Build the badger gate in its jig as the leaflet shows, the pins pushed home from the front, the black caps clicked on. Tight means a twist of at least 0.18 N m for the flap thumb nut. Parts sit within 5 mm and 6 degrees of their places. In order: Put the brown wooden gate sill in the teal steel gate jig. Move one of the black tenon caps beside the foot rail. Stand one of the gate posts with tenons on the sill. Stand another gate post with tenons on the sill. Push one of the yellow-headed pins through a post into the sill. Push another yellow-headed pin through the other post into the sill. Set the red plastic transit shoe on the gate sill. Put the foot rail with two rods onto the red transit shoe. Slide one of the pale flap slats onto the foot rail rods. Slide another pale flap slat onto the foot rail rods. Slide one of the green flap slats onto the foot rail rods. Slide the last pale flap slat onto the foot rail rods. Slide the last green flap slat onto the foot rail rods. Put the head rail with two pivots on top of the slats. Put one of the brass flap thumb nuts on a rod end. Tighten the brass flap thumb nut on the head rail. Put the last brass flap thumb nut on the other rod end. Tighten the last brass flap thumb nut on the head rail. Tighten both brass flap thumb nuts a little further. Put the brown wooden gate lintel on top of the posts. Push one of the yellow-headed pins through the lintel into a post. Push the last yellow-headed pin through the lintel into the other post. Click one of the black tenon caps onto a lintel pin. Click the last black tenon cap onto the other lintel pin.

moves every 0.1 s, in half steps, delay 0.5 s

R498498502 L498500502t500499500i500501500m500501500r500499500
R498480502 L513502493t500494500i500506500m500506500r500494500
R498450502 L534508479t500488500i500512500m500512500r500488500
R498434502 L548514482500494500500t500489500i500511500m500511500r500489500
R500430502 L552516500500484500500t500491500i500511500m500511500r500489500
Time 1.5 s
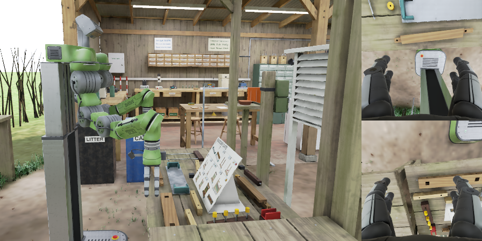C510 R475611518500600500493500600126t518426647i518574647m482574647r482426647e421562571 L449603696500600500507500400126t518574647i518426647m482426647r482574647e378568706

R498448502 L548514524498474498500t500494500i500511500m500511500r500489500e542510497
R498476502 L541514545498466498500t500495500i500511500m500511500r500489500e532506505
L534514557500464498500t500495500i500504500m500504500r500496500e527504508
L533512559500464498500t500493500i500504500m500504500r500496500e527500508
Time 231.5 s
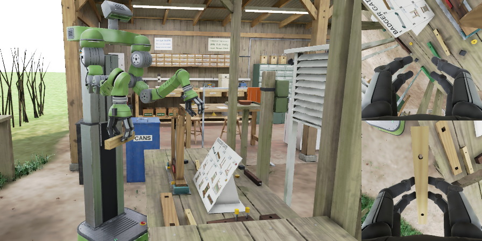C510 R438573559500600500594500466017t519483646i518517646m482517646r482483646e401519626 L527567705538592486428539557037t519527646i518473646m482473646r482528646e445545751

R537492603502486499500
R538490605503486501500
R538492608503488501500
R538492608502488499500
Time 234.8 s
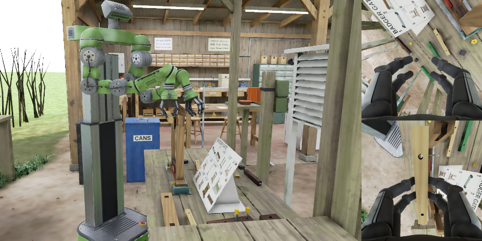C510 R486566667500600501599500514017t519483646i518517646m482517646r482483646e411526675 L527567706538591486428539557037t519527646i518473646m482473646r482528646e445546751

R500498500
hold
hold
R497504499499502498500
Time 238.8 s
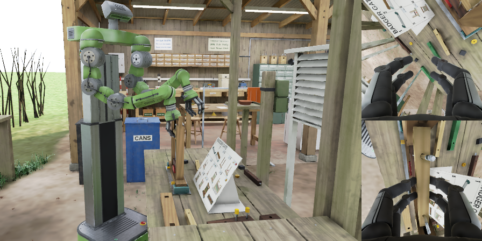C510 R495595668524597504596476513018t519484645i518519647m482519647r482484646e407547676 L527567706538591486428539557037t519527646i518473646m482473646r482528646e445546751

R496578501499500503500
R496568501
R497558499t500507497i500484494
R497538499500500500500
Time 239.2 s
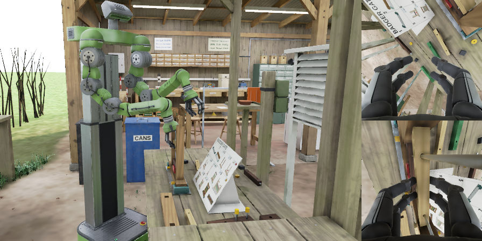C510 R496612668530595505595470513019t519483645i518518647m482519647r482483646e400554676 L527567706538591486428539557037t519527646i518473646m482473646r482528646e445546751

R498518501
R498506501
R497502499
hold
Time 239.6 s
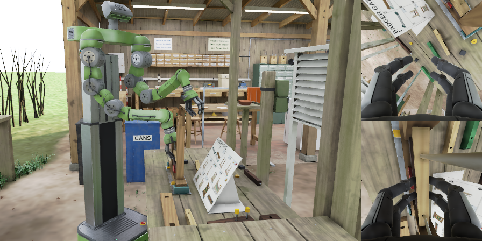C510 R495629669528596504595472513019t519483646i518518647m482518647r482483647e402556676 L527567706538591486428539557037t519527646i518473646m482473646r482528646e445546751

hold
Rt500506498i500489496m500489496r500510497
Rt500502500i500496499m500496499r500503499
Rt500499500i500501500m500501500r500499500
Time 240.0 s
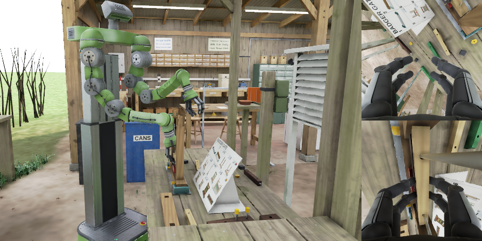C510 R495633668527596505595472513019t519482645i518518647m482518647r482482647e403557676 L527567706538591486428539557037t519527646i518473646m482473646r482528646e445546751

Rt500499500i500501500m500501500r500499500
Rt500498500i500501500m500501500r500498500
Rt500498500i500502500m500502500r500498500
Rt500494500i500507499m500507499r500493500
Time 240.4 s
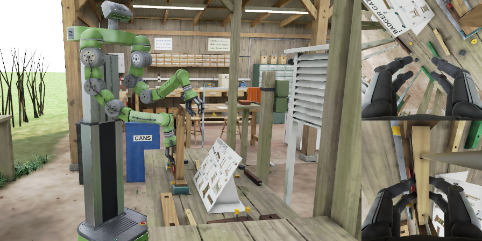C510 R495633668527596505595472513020t519482645i518518647m482518647r482482647e403557676 L527567706538591486428539557037t519527646i518473646m482473646r482528646e445546751

Rt500494500
Rt500496501m500504500
Ri500502500
R497498499
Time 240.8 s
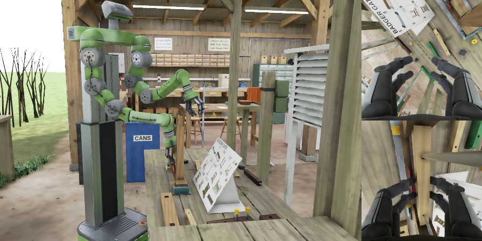C510 R496633668527596505595472513024t519480645i518520647m482520647r482480647e403557676 L527567706538592486428539557037t519527646i518473646m482473646r482528646e445546751

R490490500
R481478496
R464460493t500499500e464496501 Le502502499
R450448491
R441450482500504500500
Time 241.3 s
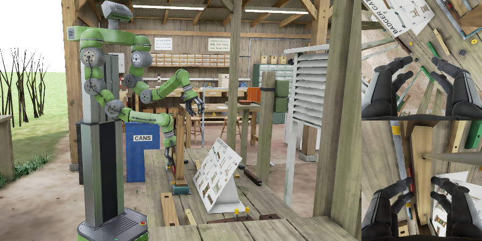C510 R495633668528596504595472513037t519474646i518527646m482527647r482474647e403557676 L527567706538591486428539557037t519527646i518473646m482473646r482528646e445546751

R437462468499506503500
R436486450500508507500
R437508434500512510500
R437522427500516510500
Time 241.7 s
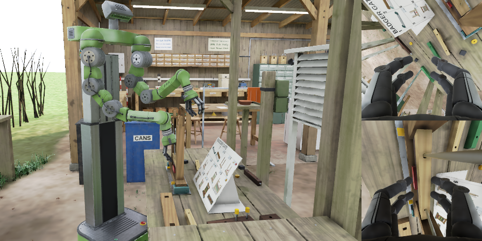C510 R491628668528596504595472513037t519474646i518527646m482527647r482473647e398557676 L527567706538591486428539557037t519527646i518473646m482473646r482528646e445546751

R437526422500516510500
R435528423500516510500
R435526423500516510500
R435526423500516510500
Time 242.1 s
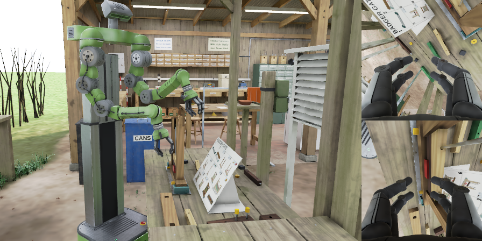C510 R478620661526596503596474509038t519473646i518527646m482527647r482473647e387557677 L527567706538591486428539557037t519527646i518473646m482473646r482528646e445546751

R435526423500516510500
R435526423498516511500
R437526422498516511500
R437526422500516510500
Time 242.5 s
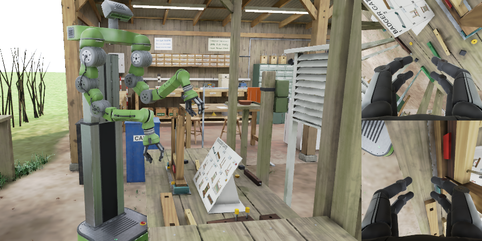C510 R464626644520598502598480497038t519473646i518527646m482527647r482473647e382558676 L527567706538592486428539557037t519527646i518473646m482473646r482528646e445546751

R437526422500516510500e505502487 Le497492502
R437526422498516511500
R438524424498514511500
R446520435500512510500
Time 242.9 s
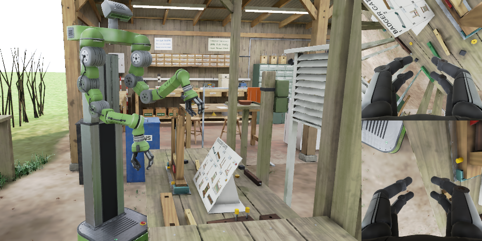C510 R449632628513599500598488485038t519473646i518527646m482527647r482473647e381559674 L527567706538591486428539557037t519527646i518473646m482473646r482528646e445546751

R460516452500510507500
R479508473
hold
hold
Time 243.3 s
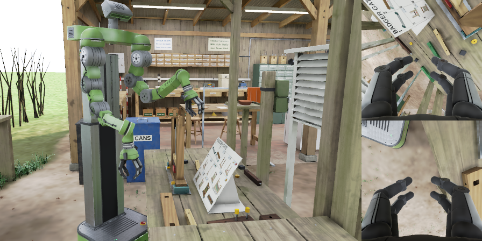C510 R435638611505600500596495474038t519473646i518527646m482527647r482473647e383559668 L527567706538592486428539557037t519527646i518473646m482473646r482528646e445545751

R499496503
hold
B503496503
B508490509
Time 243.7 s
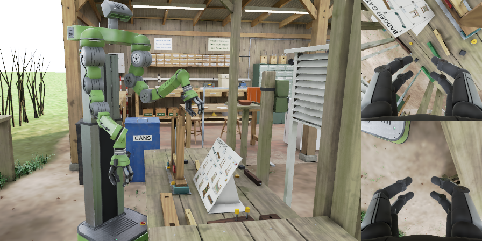C510 R426642600501600501594500467038t519473646i518527646m482527647r482473647e385559662 L527567705538591486428539557037t519527646i518473646m482473646r482528646e445545751

B514482515
B519475521
B524468527
B529463532
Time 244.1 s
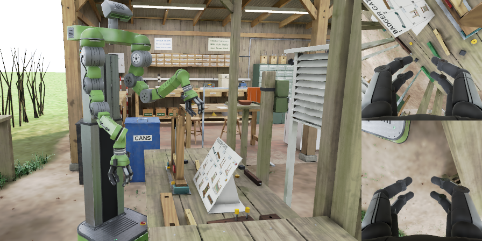C510 R426641600500600500594500467038t519473646i518527646m482527647r482473647e385559662 L527567706538591486428539557037t519527646i518473646m482473646r482528646e445545751

B533458536
B536454539
B539451543
B542449545
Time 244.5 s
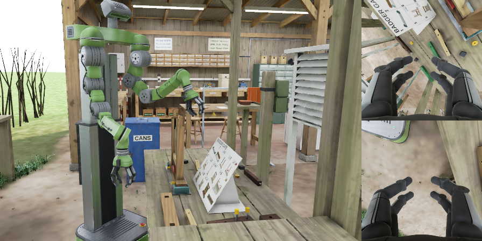C510 R432641594500600499596499471038t519473646i518527646m482527647r482473647e388559653 L528567704538591487425539554037t519527646i518473646m482473646r482528646e444545744

B543448546
B543447546
B543447546
B542448545
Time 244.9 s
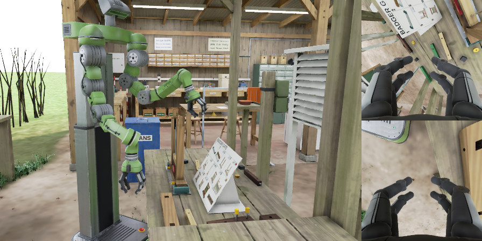C510 R447641576500600500598500481038t519473646i518527646m482527647r482473647e397559631 L531567695540591491420539546037t519527646i518473646m482473646r482528646e444545728

B539451543
B536454540
B533458536
B529464531
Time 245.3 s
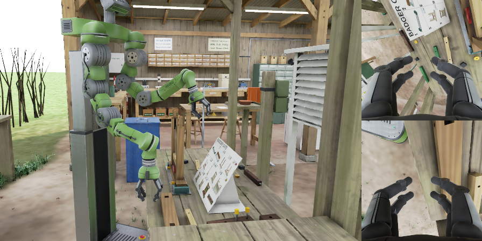C510 R470642556500600500600500495038t519473646i518527646m482527647r482473647e413559604 L537567686540591497414539534037t519527646i518473646m482473646r482528646e446545706

B525469527
B520475522
B514482516
B508489509
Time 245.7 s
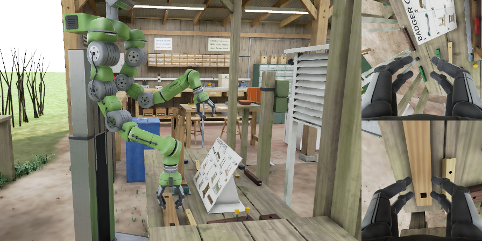C510 R495642540500600500600500509038t519473646i518527646m482527647r482473647e431559581 L543567678540591503411539522037t519527646i518473646m482473646r482528646e450545686

hold
hold
hold
hold
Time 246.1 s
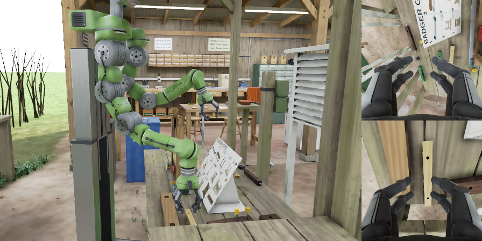C510 R511642532500600500599500517038t519473646i518527646m482527647r482473647e445559567 L548567674540592506409539515037t519527646i518473646m482473646r482528646e454545674

hold
hold
hold
hold
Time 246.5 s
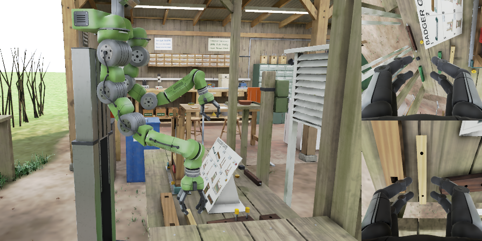C510 R514642531500600500598500519038t519473646i518527646m482527647r482473647e447559565 L549567673540591507409539513037t519527646i518473646m482473646r482528646e455545672

hold
hold
Rt500497500i500503500m500503499r500497499
Rt500495500i500505500m500505499r500495499
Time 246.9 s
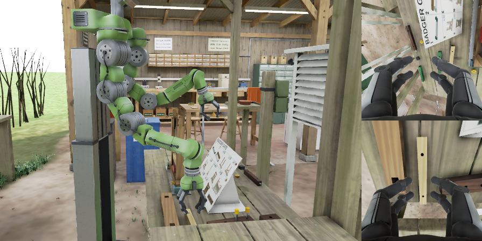C510 R514642532500600500598500519038t519473646i518527646m482527647r482473647e447559565 L549567673540591506409539513037t519527646i518473646m482473646r482528646e455545672

Rm500505500r500495500
hold
hold
hold
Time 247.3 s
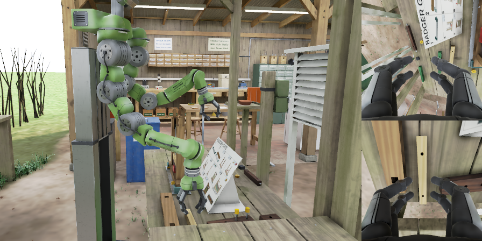C510 R514641531500600500598500519038t519473646i518527646m482527647r482473647e447559565 L549567673540591507409539513037t519527646i518473646m482473646r482528646e455545672

hold
hold
R498498502
hold
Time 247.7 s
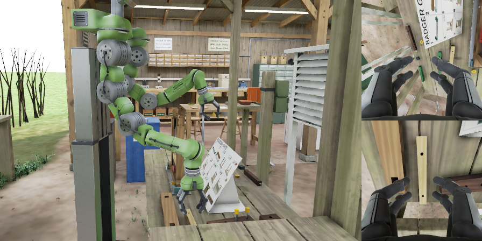C510 R514642531500600500598500519047t519468646i518531646m482532647r482469647e447559565 L549567673540591507409539513037t519527646i518473646m482473646r482528646e455545672

hold
R498502502
R500512502
R500524504
R502536504
R500548504
R500550500500500500500
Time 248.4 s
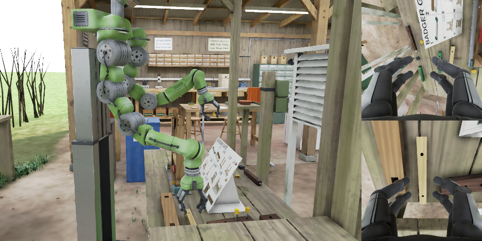C510 R514642532500600500598500519048t519468646i518532646m482532647r482468647e447559565 L549567673540591507409539513037t519527646i518473646m482473646r482528646e455545672

R498546500
R498532500
R498518500
R498506500
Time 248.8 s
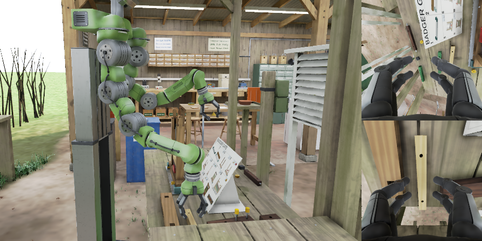C510 R515648532500600500598500519048t519468646i518532646m482532647r482468647e449559564 L549567673540591506409539513037t519527646i518473646m482473646r482528646e455545672

hold
hold
Rt500505500i500495500m500495500r500505500
hold
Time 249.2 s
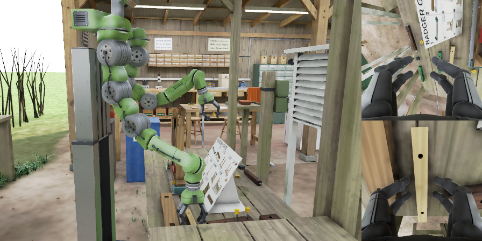C510 R515657532500600500598500519048t519468646i518532646m482532647r482468647e453559562 L549567673540591507409539513037t519527646i518473646m482473646r482528646e455545672

Rt500505500i500495500m500495500r500505500
Rt500505500i500495500m500495500r500505500
Rt500505500i500495500m500495500r500505500
Rt500505500i500495500m500495500r500505500
Rt500505500i500495500m500495500r500505500
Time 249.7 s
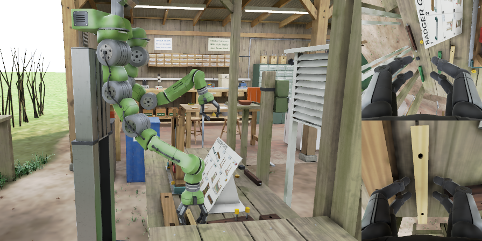C510 R515658532500600500598500519046t519469647i518531647m482531647r482469647e453560562 L549567673540591506409539513037t519527646i518473646m482473646r482528646e455545672

Rt500505500i500495500m500495500r500505500
Rt500505500i500495500m500495500r500505500
Rt500502500i500495500m500494500r500505500
Ri500499499m500498499r500502499
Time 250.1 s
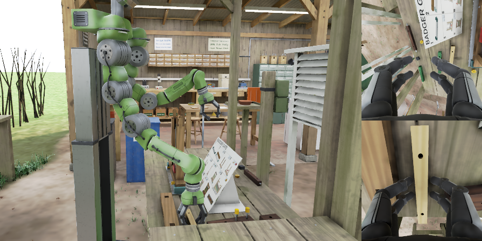C510 R515658532500600500598500519032t519477646i518524646m482524647r482476647e453560562 L549567673540591507409539513037t519527646i518473646m482473646r482528646e455545672

Rt500511496i500484494m500484494r500516494
Rt500522490i500470486m500470485r500530485
Rt500528485i500462478m500461477r500539477
R498494500
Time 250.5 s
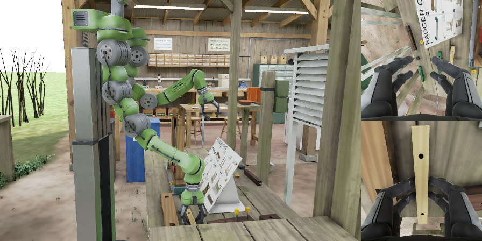C510 R515658532500600500598500519022t519482647i518520647m482519647r482481647e453560562 L549567673540591507409539513037t519527646i518473646m482473646r482528646e455545672

R498486500r500537478
R498470502
R500450502
R501438512500498500500
R505430532500494500500
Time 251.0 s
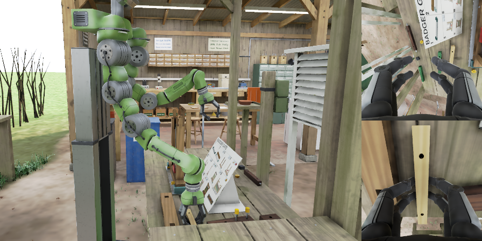C510 R515658532500600500598500519017t519484646i518517646m482517646r482484646e453560562 L549567673540591507409539513037t519527646i518473646m482473646r482528646e455545672

R506428554500492500500
R508428568500490500500
R508428574500488502500
R508430574500488502500
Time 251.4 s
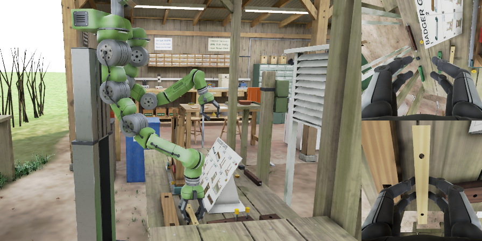C510 R515650533500600500598500519017t519484646i518518646m482517646r482484646e450560563 L549567673540591507409539513037t519527646i518473646m482473646r482528646e455545672

R510430573502488500500
R510430573502488500500
R510430573502488502500
R508428574502488502500
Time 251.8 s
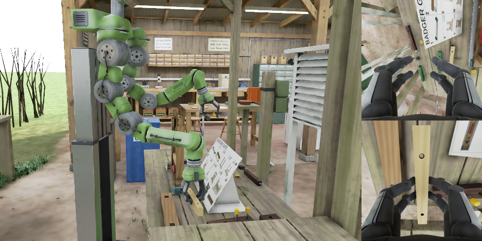C510 R517634545501600500597500525017t519484646i518518646m482517646r482484646e445559568 L549567673540591507409539513037t519527646i518473646m482473646r482528646e455545672

R508428574500488500500
R510430575500488500500
R508436568502488502500
R507446556502490502500
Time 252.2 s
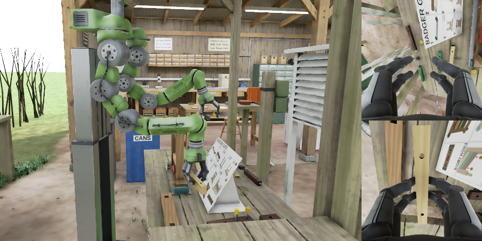C510 R519619560500600500594500534017t519484646i518518646m482517646r482484646e442556572 L549567673540591507409539513037t519527646i518473646m482473646r482528646e455545672

R503466536500494500500
R501484514
hold
hold
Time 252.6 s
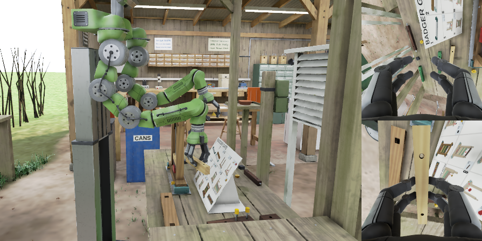C510 R522604576500600500591500542017t519484646i518518646m482517646r482484646e444553574 L549567673540591507409539513037t519527646i518473646m482473646r482528646e455545672

hold
hold
hold
B497504497
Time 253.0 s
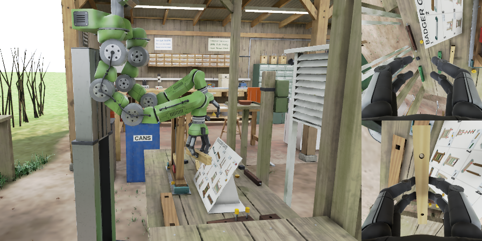C510 R523598583500600500589500546017t519484646i518518646m482517646r482484646e447550576 L549567673540591506409539513037t519527646i518473646m482473646r482528646e455545672

B492510491
B487518485
R493496507500500500500 B482526479
B477533474
B472538469
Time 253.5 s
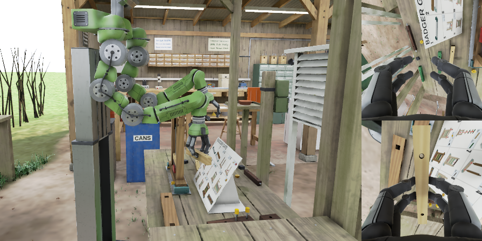C510 R523598583500600500589500546017t519484646i518518646m482517646r482484646e447550576 L549567673540591506409539513037t519527646i518473646m482473646r482528646e455545672

B469543464
B466548460
B464552458
B463555456
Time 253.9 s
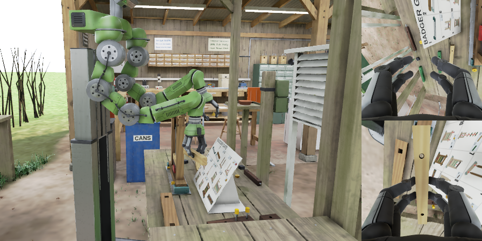C510 R517598585500600501591500542017t519484646i518518646m482517646r482484646e441550582 L547567674540592505409539517037t519527646i518473646m482473646r482528646e453545678

B462556454
B461557453
B461556454
B462554456
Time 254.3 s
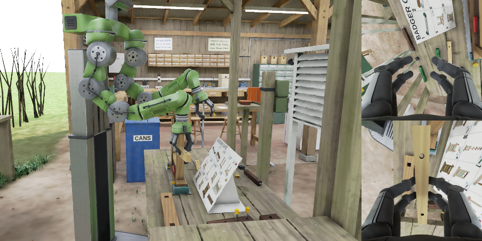C510 R501598595500600500595500532017t519484646i518518646m482517646r482484646e425550600 L540567681540591501412539527037t519527646i518473646m482473646r482528646e447545694

B464552458
B467548461
B470543464
R501500497 B473538468
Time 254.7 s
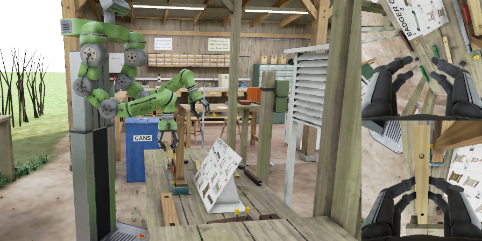C510 R483598610500600500598500518017t519484646i518518646m482517646r482484646e409550625 L534567690540591495416539539037t519527646i518473646m482473646r482528646e444545715

B477533473
B481526479
B486518485
B492511491
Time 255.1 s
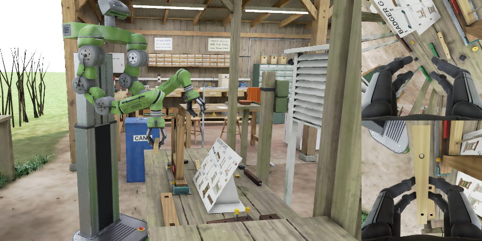C510 R468598627500600500600500506017t519484646i518518646m482517646r482484646e397550651 L529567699539591490422539549037t519527646i518473646m482473646r482528646e443545735

hold
hold
hold
hold
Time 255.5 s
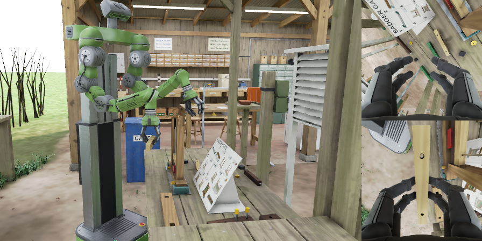C510 R460598639500600500600500497017t519484646i518518646m482517646r482484646e390550669 L526567706538591486427539556037t519527646i518473646m482473646r482528646e444545749

hold
hold
hold
hold
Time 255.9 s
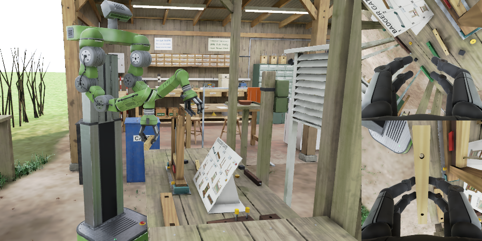C510 R458598641500600500600500495017t519484646i518518646m482517646r482484646e389550672 L526567706538591486427539557037t519527646i518473646m482473646r482528646e444545751

hold
R500496500
R509482513500496500500
R520462530502494499500
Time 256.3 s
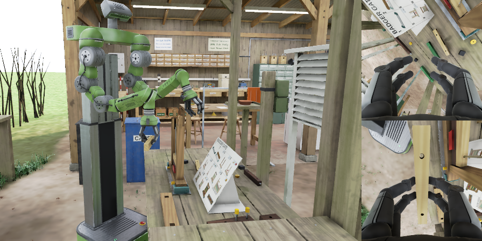C510 R458598640500600500600500495017t519484646i518518646m482517646r482484646e389550672 L526567706538591486427539557037t519527646i518473646m482473646r482528646e444545751

R533444545501490497500
R542432554501488497500
R547428558502488499500
R547428558502488499500
